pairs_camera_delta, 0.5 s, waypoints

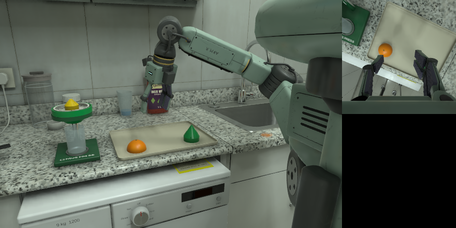R -55 -26 791, -21 85 49, 72 -20 66, 75. Base. Camera 1241, -1 -96 -28

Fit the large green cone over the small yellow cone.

position x=+137 y=+59 z=+61 rotation rx=-0.5 ry=+1.8 rz=+0.4 | base forward=+0 left=+0 turn_left=+0.0
